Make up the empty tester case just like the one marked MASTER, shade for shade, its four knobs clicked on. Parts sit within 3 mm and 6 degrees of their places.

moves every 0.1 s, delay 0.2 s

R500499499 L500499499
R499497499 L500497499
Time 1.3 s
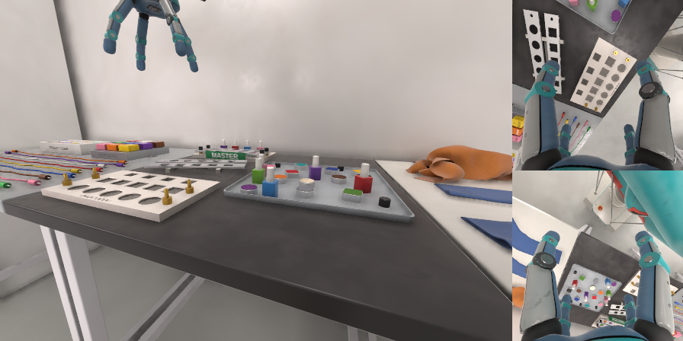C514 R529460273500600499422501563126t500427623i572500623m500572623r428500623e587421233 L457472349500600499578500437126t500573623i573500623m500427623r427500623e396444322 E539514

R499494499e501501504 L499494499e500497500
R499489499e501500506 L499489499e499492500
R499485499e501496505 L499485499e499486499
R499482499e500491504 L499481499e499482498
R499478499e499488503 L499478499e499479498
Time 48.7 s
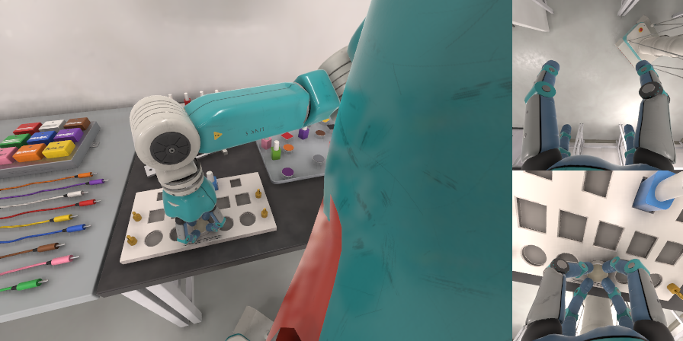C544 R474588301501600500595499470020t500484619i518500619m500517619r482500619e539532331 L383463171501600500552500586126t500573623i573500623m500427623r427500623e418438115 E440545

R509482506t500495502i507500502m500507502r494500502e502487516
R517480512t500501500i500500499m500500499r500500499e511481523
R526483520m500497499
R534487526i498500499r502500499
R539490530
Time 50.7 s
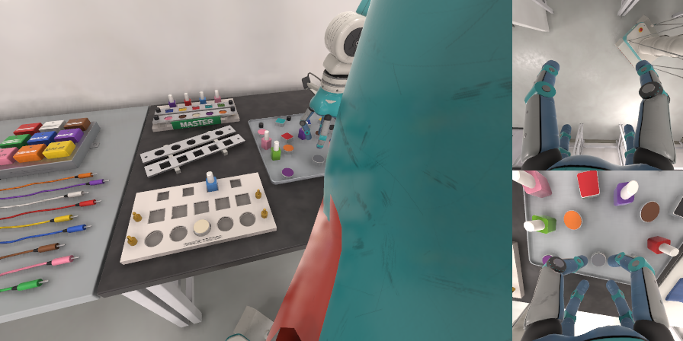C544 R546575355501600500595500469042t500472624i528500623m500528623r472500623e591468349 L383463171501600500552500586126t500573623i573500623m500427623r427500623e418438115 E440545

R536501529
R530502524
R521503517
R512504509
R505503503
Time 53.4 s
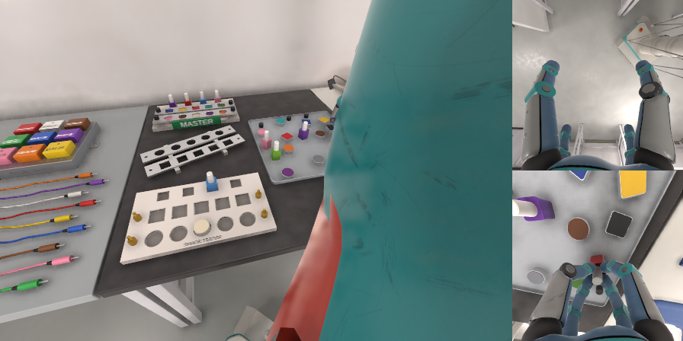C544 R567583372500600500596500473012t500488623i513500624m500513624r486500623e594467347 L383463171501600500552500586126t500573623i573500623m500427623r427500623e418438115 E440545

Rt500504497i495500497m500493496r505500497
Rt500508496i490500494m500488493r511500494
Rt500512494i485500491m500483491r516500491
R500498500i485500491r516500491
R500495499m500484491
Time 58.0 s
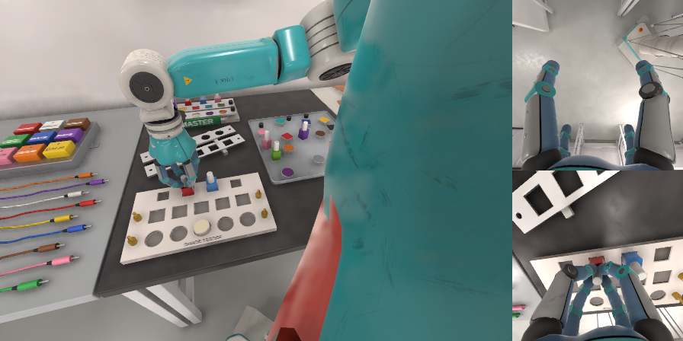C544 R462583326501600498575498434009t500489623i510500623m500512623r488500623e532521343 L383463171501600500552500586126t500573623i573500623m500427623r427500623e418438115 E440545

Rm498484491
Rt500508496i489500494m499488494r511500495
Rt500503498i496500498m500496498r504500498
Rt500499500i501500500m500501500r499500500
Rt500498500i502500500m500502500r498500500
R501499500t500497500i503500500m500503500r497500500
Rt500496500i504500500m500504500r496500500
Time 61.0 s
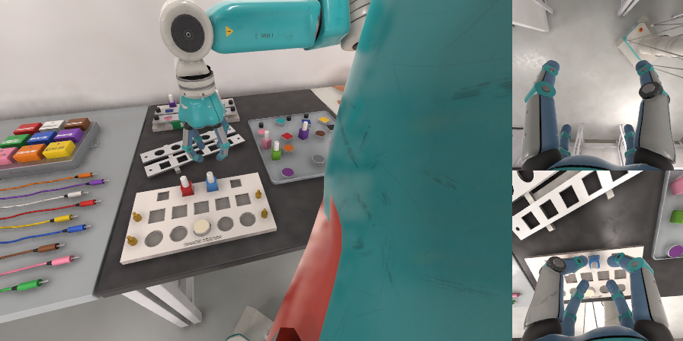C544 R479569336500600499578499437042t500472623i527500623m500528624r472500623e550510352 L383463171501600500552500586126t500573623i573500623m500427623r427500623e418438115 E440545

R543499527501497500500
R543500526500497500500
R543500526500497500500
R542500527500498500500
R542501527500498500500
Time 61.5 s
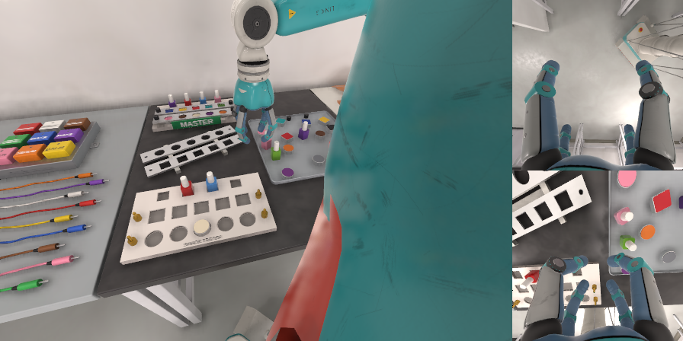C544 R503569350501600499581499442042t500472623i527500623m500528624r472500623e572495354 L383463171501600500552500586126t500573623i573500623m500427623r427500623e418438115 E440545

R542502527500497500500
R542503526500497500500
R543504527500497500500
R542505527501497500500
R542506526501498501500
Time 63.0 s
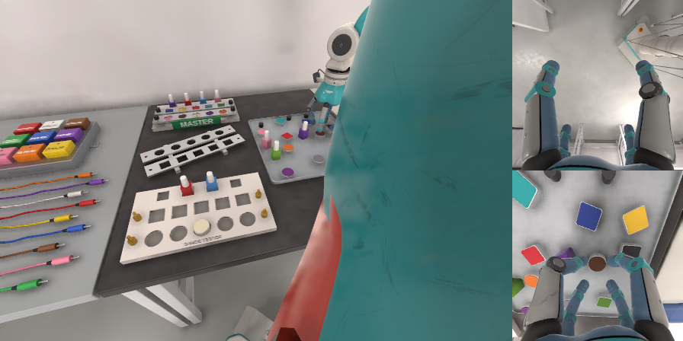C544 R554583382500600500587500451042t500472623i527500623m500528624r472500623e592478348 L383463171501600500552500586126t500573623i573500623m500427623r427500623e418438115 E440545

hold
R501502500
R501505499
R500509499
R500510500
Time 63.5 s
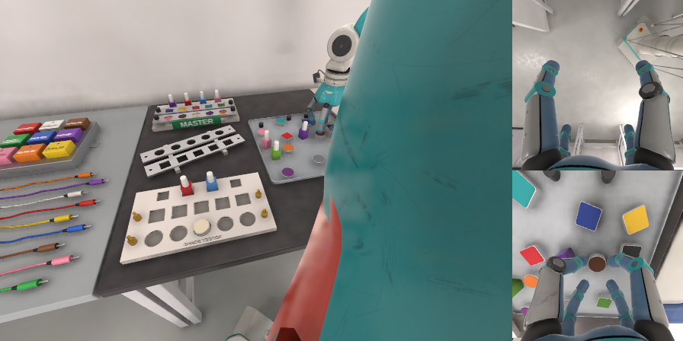C544 R555584382500600500587500451042t500472623i527500623m500528624r472500623e592478348 L383463171501600500552500586126t500573623i573500623m500427623r427500623e418438115 E440545

R500511500
R500510501
R500507500
R501503500
hold
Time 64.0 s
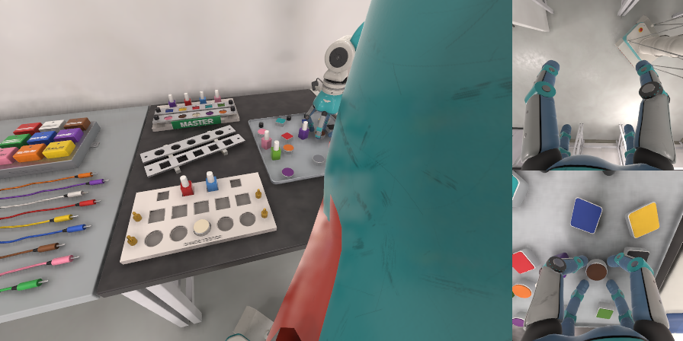C544 R554590381500600500587500451042t500472623i527500623m500528624r472500623e592484347 L383463171501600500552500586126t500573623i573500623m500427623r427500623e418438115 E440545

hold
hold
Rt500506500i494500500m500494500r505500500
hold
Rt500506500i494500500m500494500r506500500
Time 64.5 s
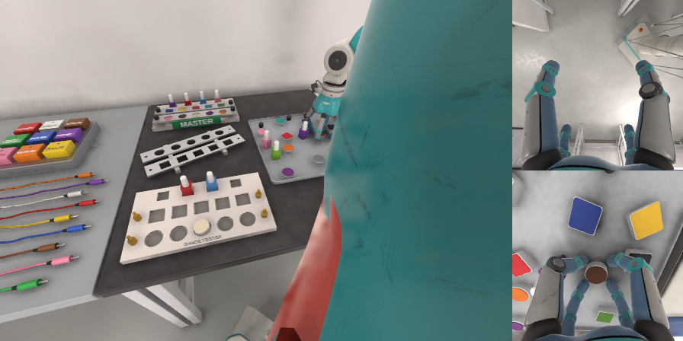C544 R555591381500600500587500451042t500472623i527500623m500528624r472500623e591485347 L383463171501600500552500586126t500573623i573500623m500427623r427500623e418438115 E440545

Rt500506500i494500500m500493500r506500500
Rt500506500i494500500m500493500r506500500
Rt500501499i494500499m500498499r501500499
Rt500509495i488500494m500486493r513500494
Rt500517490i477500486m500475485r524500486
Rt500518491i476500486m500474485r525500486
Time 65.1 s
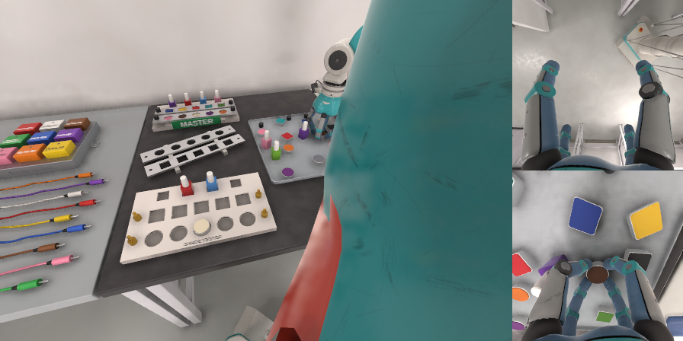C544 R555591382500600500587500451028t500480624i520500624m500521625r478500624e591485347 L383463171501600500552500586126t500573623i573500623m500427623r427500623e418438115 E440545

Rt500516492i478500488m500476487r523500488
R500497500
R500494500
R500489499
R500484499
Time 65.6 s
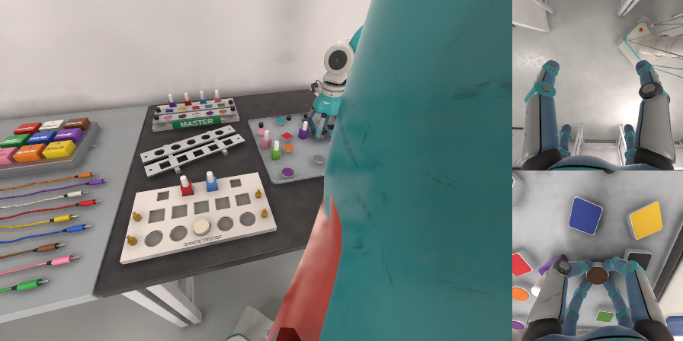C544 R555590382500600500587500451026t500481623i519500623m500520623r480500623e591485347 L383463171501600500552500586126t500573623i573500623m500427623r427500623e418438115 E440545

R498477498
R496469496
R489467488500499500500
R478470478
R470477470
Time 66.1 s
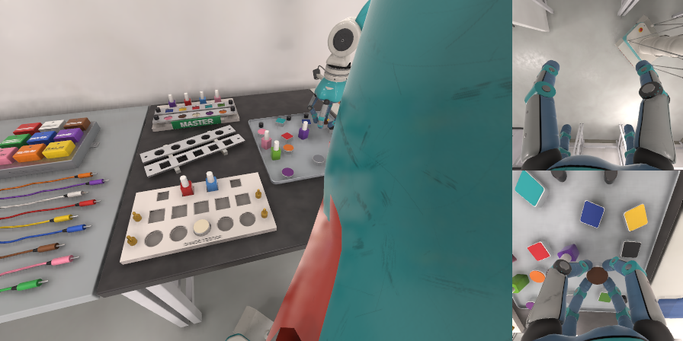C544 R553579380500600500587500451026t500481623i519500623m500520623r480500623e592474348 L383463171501600500552500586126t500573623i573500623m500427623r427500623e418438115 E440545

R466487466
R464495464500499500500
R463499464
R463501465
R463502464
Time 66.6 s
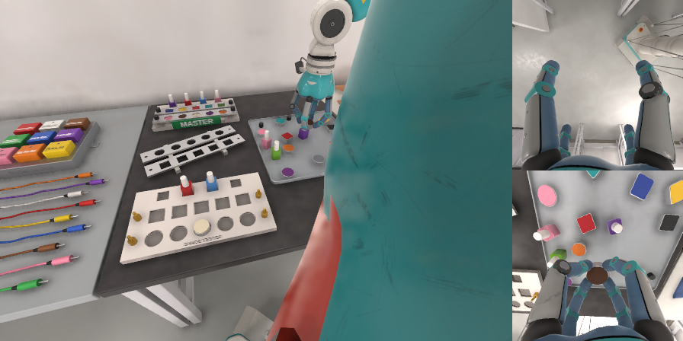C544 R535571363500600500588500452026t500481623i519500623m500520623r480500623e589469350 L383463171501600500552500586126t500573623i573500623m500427623r427500623e418438115 E440545

R463504464
R463505465500499500500
R463505465
R463506465
R463506465
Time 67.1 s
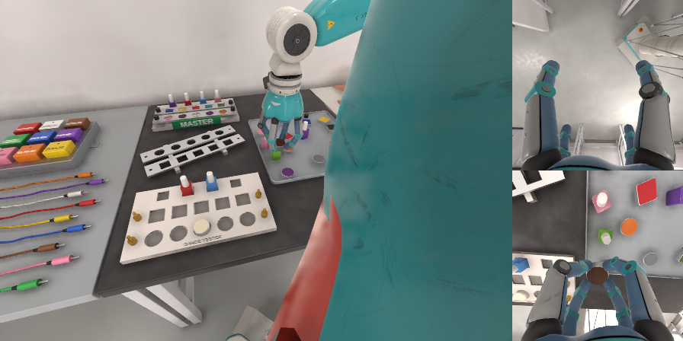C544 R513573344500600500588500453026t500481623i519500623m500520623r480500623e582491351 L383463171501600500552500586126t500573623i573500623m500427623r427500623e418438115 E440545

R463507465500499500500
R463507465
R463507465
R463507464
R463508464500499501500
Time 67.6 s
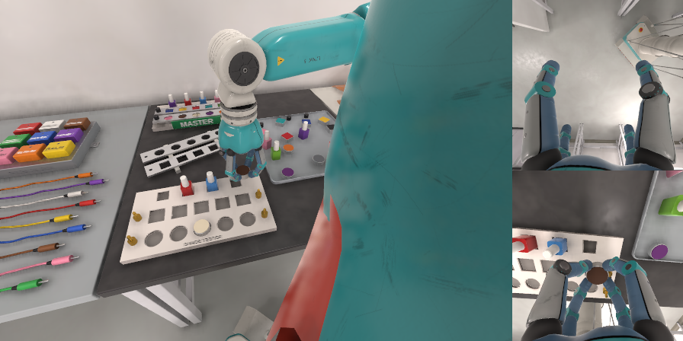C544 R492578325500600500589500454026t500481623i519500623m500520623r480500623e563513348 L383463171501600500552500586126t500573623i573500623m500427623r427500623e418438115 E440545

R464508465
R464508465
R466507468
R471505473
R480503481
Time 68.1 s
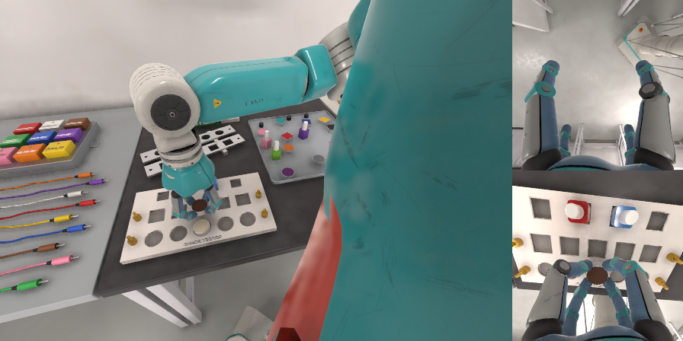C544 R471583306500600500589500455026t500481623i519500623m500520623r480500623e539526338 L383463171501600500552500586126t500573623i573500623m500427623r427500623e418438115 E440545

R489502488499499500500m499476487
R495500494m499476487
R498499498m499477487
Rm499477487
Rm499476487
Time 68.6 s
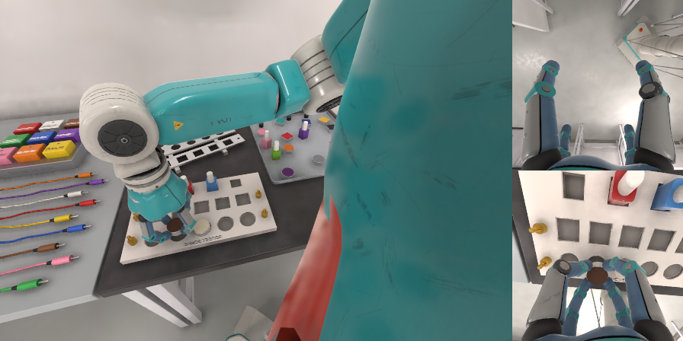C544 R463584299500600500590500456026t500481623i519500623m500520623r480500623e528529332 L383463171501600500552500586126t500573623i573500623m500427623r427500623e418438115 E440545

Ri478500487m499477487
Rm498477487
Rm498477487
Rm498477487
Rm498477487
R500500499m498477487
R500503499501500499500m498477487
R500507500m498477487
R500510500m498477487
R501510500m498477487
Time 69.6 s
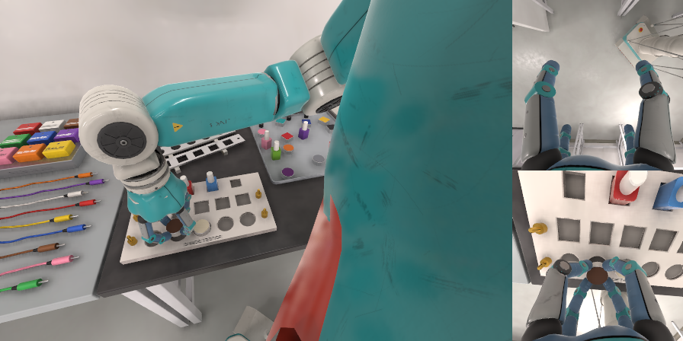C544 R463585299501600500590500456026t500481623i518500623m500520623r480500623e527530332 L383463171501600500552500586126t500573623i573500623m500427623r427500623e418438115 E440545

R501506500m498477487
R500502500m498477487
Rt500517491i477499486m498475486r524499487
Rt500519490i474499484m498473484r527499485
Rt500521488i471499481m498470481r529499482
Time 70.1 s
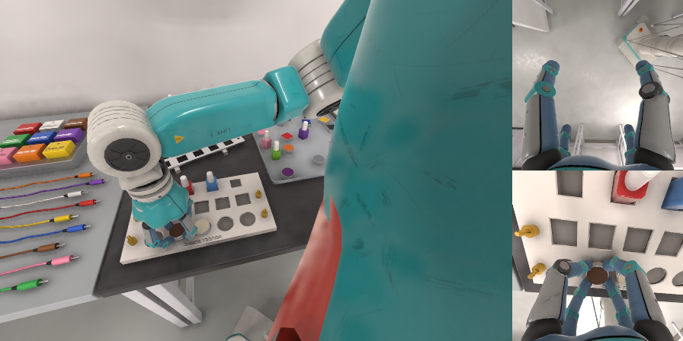C544 R463589299501600500590499456025t500481623i518500623m500520623r480500623e527530331 L383463171501600500552500586126t500573623i573500623m500427623r427500623e418438115 E440545

Rt500522487i470499480m498469480r531499481
Rt500512495i484500492m499483492r517500492
Rt500499500i500500501m500500501r500500501
Rt500498500i501500500m500501500r498500500
Rt500497500i502500500m500503500r497500500
Rt500497499i503500499m500504499r497500499
Rt500495500i507500500m500506500r494500500
Rt500494500i508500500m500507500r493500500
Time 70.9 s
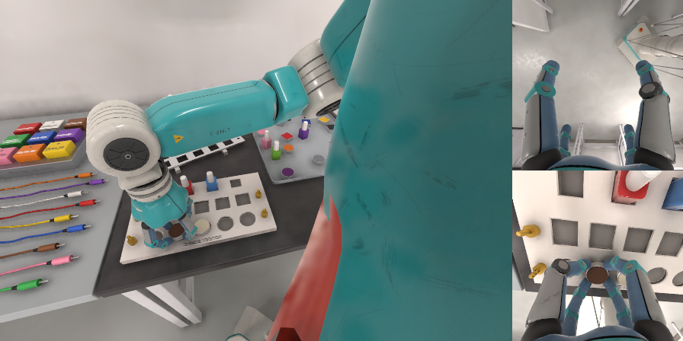C544 R463589299501600500590499456030t500478623i520500623m500521623r478500623e527530331 L383463171501600500552500586126t500573623i573500623m500427623r427500623e418438115 E440545

Ri508500501m500507501r493500501
Rt500496501i507500501m500506501r494500501
Rr495500501
Rt500500501i503500501m500502501r498500501
Rt500505498i492500498m500492498r507500498
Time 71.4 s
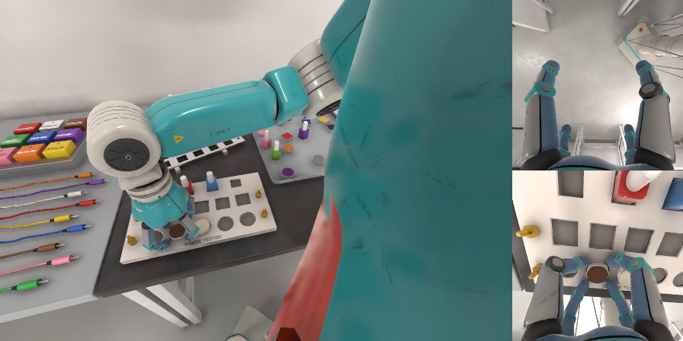C544 R463589299501600500590500456043t500472623i528500623m500528623r471500623e527530331 L383463171501600500552500586126t500573623i573500623m500427623r427500623e418438115 E440545

R501500500t500512496i482500494m500483494r517500495
R501499500t500515493i477500490m500478490r522500491
R501496499t500496502i505500502m500505502r496500502
R501494500t500491503i510500504m500509504r492500503
R501491501t500489504i514500505m500513505r488500504
R500484501t500496501i506500502m500506502r494500502
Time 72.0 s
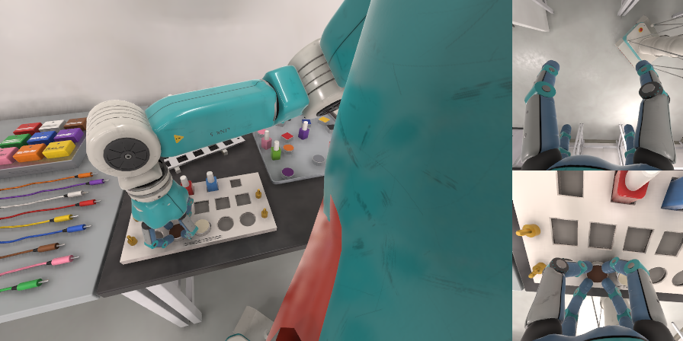C544 R463589298501600500590500456024t500481620i518500619m500518619r481500620e527530331 L383463171501600500552500586126t500573623i573500623m500427623r427500623e418438115 E440545

R503479505i501500500m500501500r499500500
R507475512500501500500
R512476523e515491515
R518481534t500501500e524489520
R522487541e530485522
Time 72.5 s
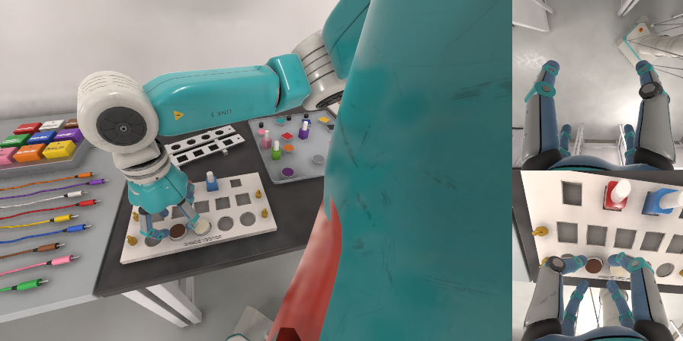C544 R464580301501600500589500455044t500471623i528500624m500528624r471500623e529528335 L383463171501600500552500586126t500573623i573500623m500427623r427500623e418438115 E440545

R523491544500501500500
R523494544
R523496544
R523497544
R522498544500501500500
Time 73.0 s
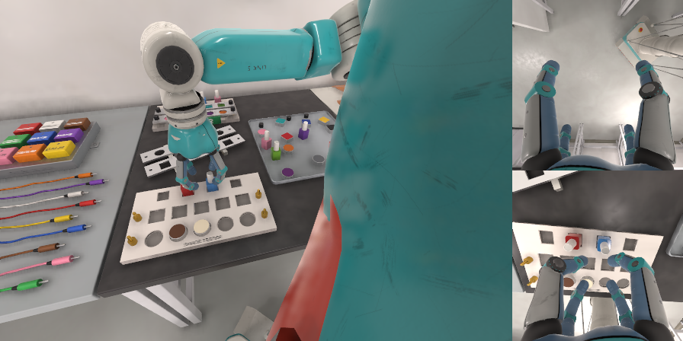C544 R476574323501600500589500454042t500472623i528500624m500528624r472500623e544520345 L383463171501600500552500586126t500573623i573500623m500427623r427500623e418438115 E440545

R522499544
R523500545500501500500
R523500544
R522500544500501501500
R522501544
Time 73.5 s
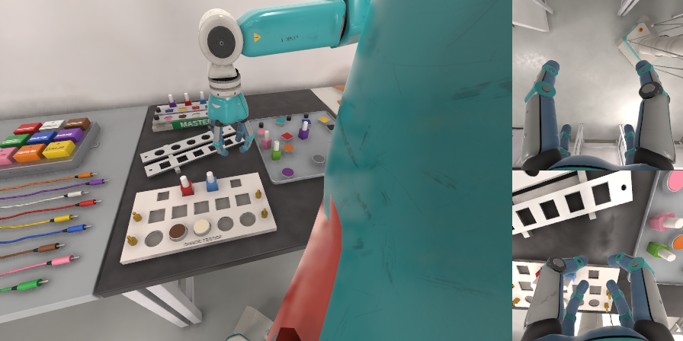C544 R489574348501600500588499453042t500472623i528500624m500528624r472500623e560508352 L383463171501600500552500586126t500573623i573500623m500427623r427500623e418438115 E440545

R522502544
R522503544500501500500
R522506544
R519510538
R514515527
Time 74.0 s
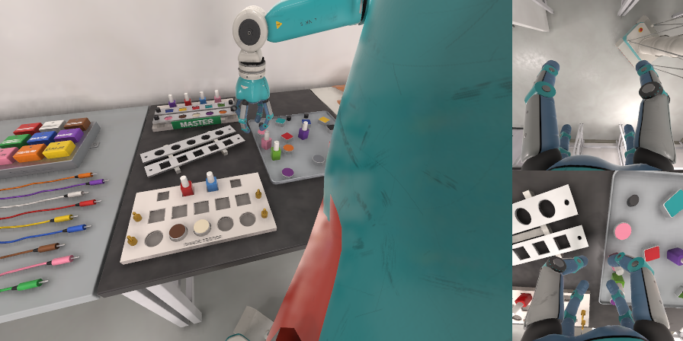C544 R502575372500600499587500451042t500472623i528500624m500528624r472500623e568500354 L383463171501600500552500586126t500573623i573500623m500427623r427500623e418438115 E440545

R508516515
R503512506
R501506502501501500500
R500502500
hold
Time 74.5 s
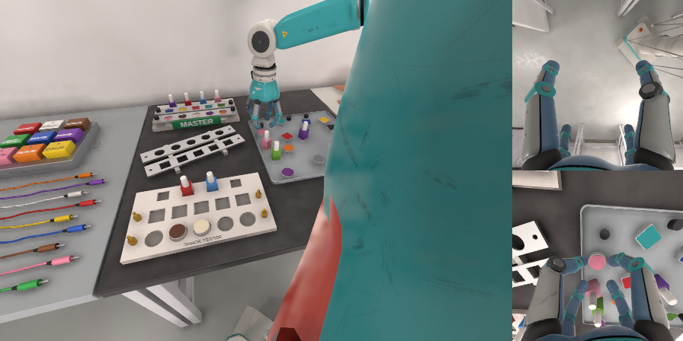C544 R508583385500600499587499451042t500472623i528500624m500528624r472500623e567501353 L383463171501600500552500586126t500573623i573500623m500427623r427500623e418438115 E440545

hold
hold
hold
R501502499t500506500i494500500m500494500r505500500
R501505498
R501511498t500506500i494500500m500494500r505500500
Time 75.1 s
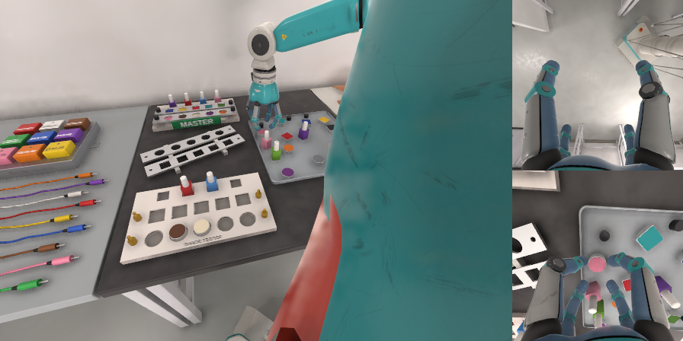C544 R508584385500600500587500450042t500473623i528500624m500528624r472500623e567502353 L383463171501600500552500586126t500573623i573500623m500427623r427500623e418438115 E440545

R500514500t500506500i494500500m500494500r505500500
R500511500t500505500i494500500m500494500r505500500
R500505500t500506500i494500500m500494500r505500500
Rt500502500i494500500m500498500r505500500
Rt500502499i497500499m500496498r502500499
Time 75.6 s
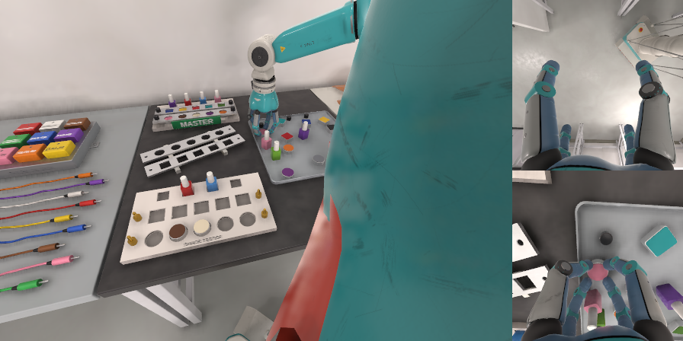C544 R508590384500600500587500451025t500482623i520500624m500520624r479500623e565505352 L383463171501600500552500586126t500573623i573500623m500427623r427500623e418438115 E440545

Rt500504497i493500496m500491496r505500497
R501501499
R503501500i494500497m500493497
R504501500m500494498r504500499
R506502501
R507502501
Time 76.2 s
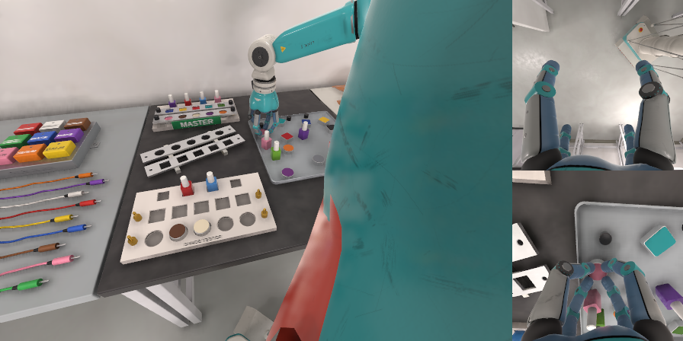C544 R509590385500600500587500451018t500485621i516500622m500517623r482500622e565505352 L383463171501600500552500586126t500573623i573500623m500427623r427500623e418438115 E440545

R507502501
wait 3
Rt500500501i497500499m500497499r503500499
Rt500495501i503500500m500503500r498500500
Rt500489501i509500500m500509500r493500500
Rt500487502i512500501m500511501r491500501
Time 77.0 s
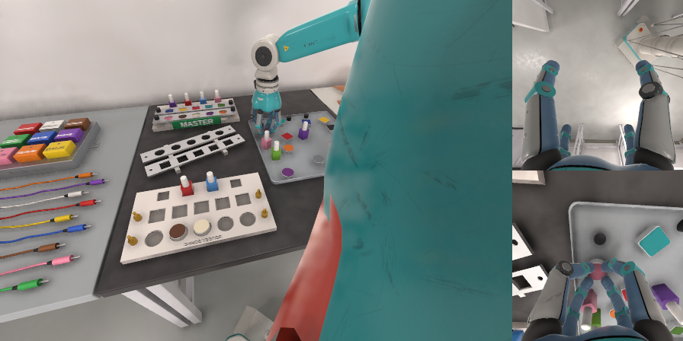C544 R510589385500600500587500451018t500485622i516500622m500517623r482500622e567504352 L383463171501600500552500586126t500573623i573500623m500427623r427500623e419438115 E440545

R501501500t500487502r491500501
Rt500490502r495500501
Rm500502500r498500500
Rt500499500
Rt500503500
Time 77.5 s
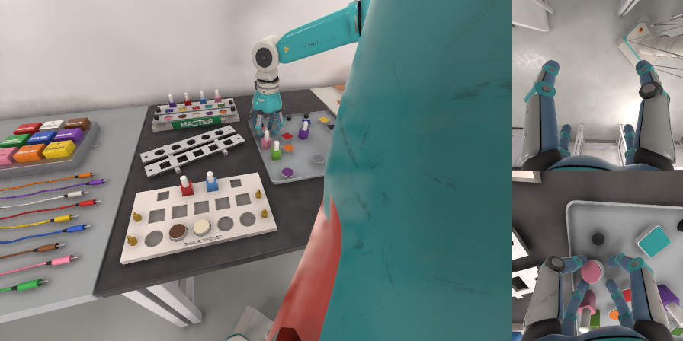C544 R511590385500600500587500451044t500470624i527500623m500527623r472500623e567505352 L383463171501600500552500586126t500573623i573500623m500427623r427500623e419438115 E440545

R500498500
hold
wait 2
R500500499
R499501499
R500502500
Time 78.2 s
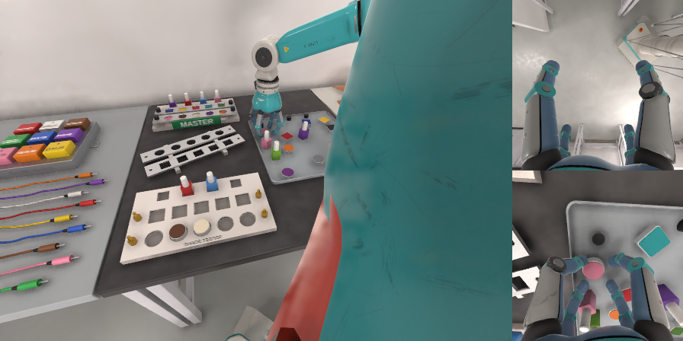C544 R511590385500600500587500451042t500472624i528500623m500527623r472500623e567505352 L383463171501600500552500586126t500573623i573500623m500427623r427500623e418438115 E440545

R500501500
R500501500
hold
R501499500
hold
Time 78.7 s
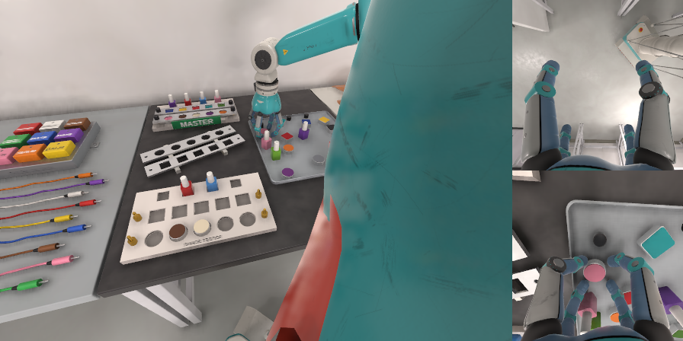C544 R510591385500600500587500451042t500472624i528500623m500527623r472500623e566505351 L383463171501600500552500586126t500573623i573500623m500427623r427500623e418438115 E440545

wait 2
Rt500506500i495500500m500495500r505500500
hold
Rt500506499i495500500m500495500r505500500
Rt500506500i495500500m500494500r505500500
Rt500506500i495500500m500494500r505500500
Rt500501500i495500500m500499500r505500500
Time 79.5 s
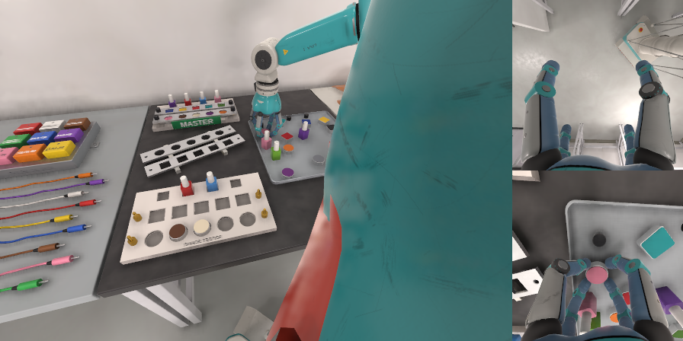C544 R511591385500600500587500451031t500478623i523500623m500523623r477500623e566505351 L383463171501600500552500586126t500573623i573500623m500427623r427500623e418438115 E440545

Rt500502499i499500500m500497499r502500500
Rt500511495i487500494m500485493r513500494
Rt500519490i476500486m500474485r524500486
Rt500524485i469500479m500467478r532500479
R500497499t500523486i470500480m500468479
R500494499m500468480r530500481
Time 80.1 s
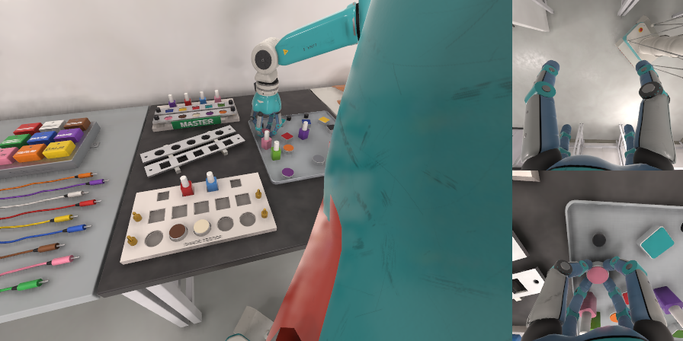C544 R511591385500600500587500451026t500481623i519500623m500520623r480500623e566505351 L383463171501600500552500586126t500573623i573500623m500427623r427500623e418438115 E440545

R500489500i471500481e504498500
R500484500
R499478496
R496472491
R491471482
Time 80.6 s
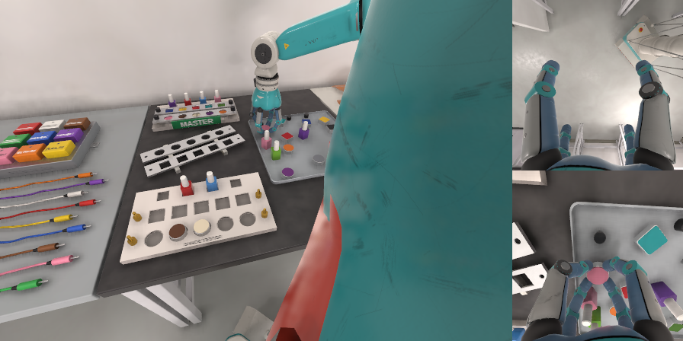C544 R510587385500600500587500450025t500482623i519500622m500520623r480500623e568504352 L383463171501600500552500586126t500573623i573500623m500427623r427500623e418438115 E440545

R483475471
R477481463
R475488459
R474493457
R473496457
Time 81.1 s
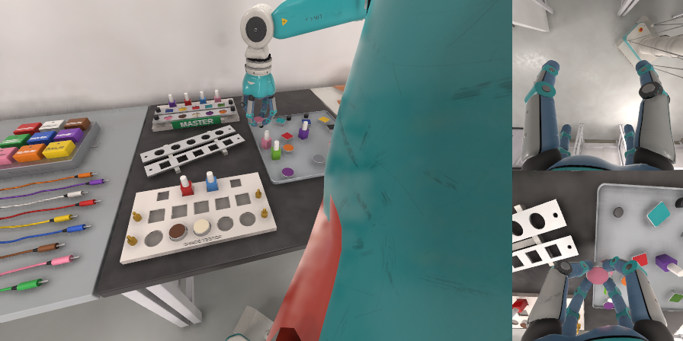C544 R503574373500600500587500450025t500482623i519500622m500520623r480500623e569499354 L383463171501600500552500586126t500573623i573500623m500427623r427500623e418438115 E440545

R474497458
R474498458
R474499457
R474500457e472523490
R474501457e470523487
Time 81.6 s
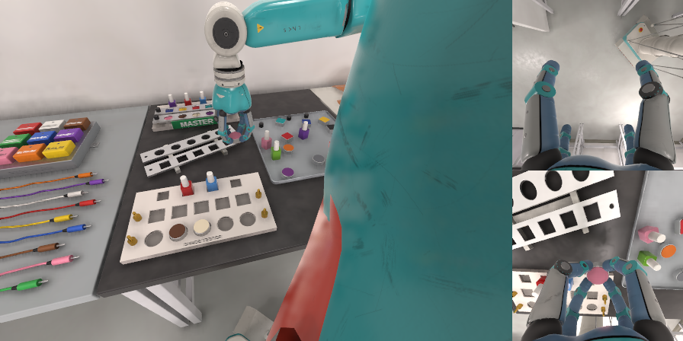C544 R487572350500600500587500450025t500482623i519500622m500520623r480500623e559507352 L383463171501600500552500586126t500573623i573500623m500427623r427500623e418438115 E440545

R474502457e468521486
R473502458
R473502458
R474503458
R474504457
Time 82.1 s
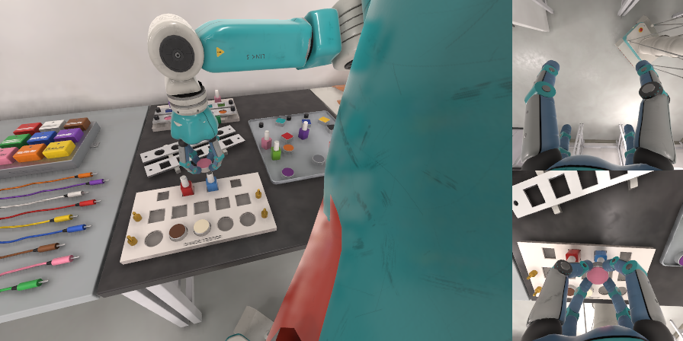C544 R472573327500600500587500451025t500482623i519500622m500520623r480500623e542518346 L383463171501600500552500586126t500573623i573500623m500427623r427500623e418438115 E440545

R474506458
R474508458
R477511464
R484515474
R491516485
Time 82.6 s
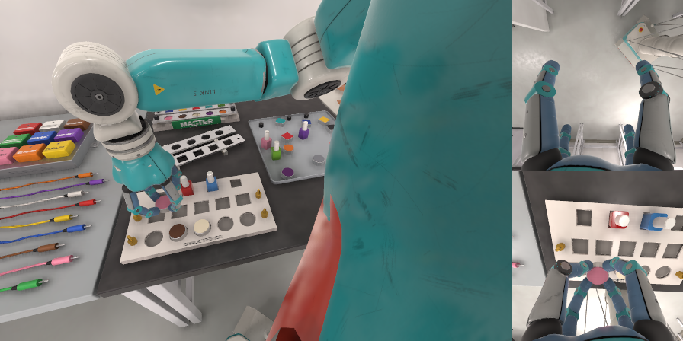C544 R457577304500600500587500451025t500482623i519500622m500520623r480500623e522526335 L383463171501600500552500586126t500573623i573500623m500427623r427500623e418438115 E440545

R496512494
R499506498
R501502500
R501500500
hold
